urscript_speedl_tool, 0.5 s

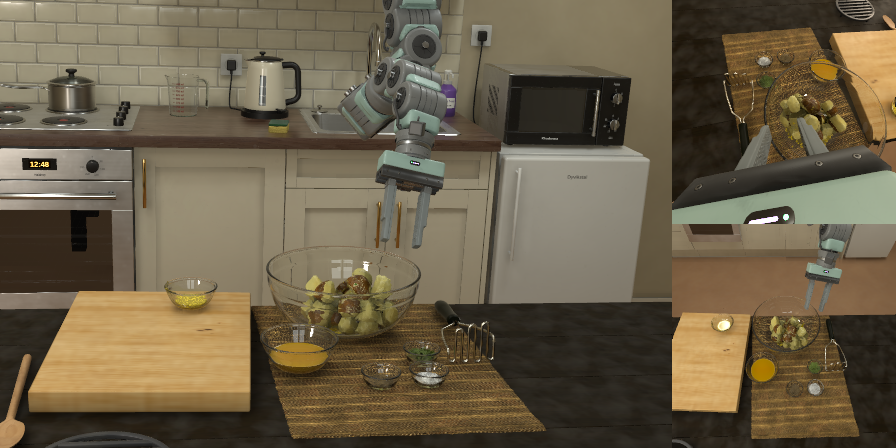R 132 467 1587, -12 83 -54, -97 -20 -10, 45. Base. Camera 620, 1 27 96, 100 -4 0

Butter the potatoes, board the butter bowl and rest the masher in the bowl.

speedl(in_tool([-0.017, -0.175, 0.033, 0.01, 0.02, 0.08]), a=5)
rq_move(151)
set_base([0.000, 0.000, 0.000])
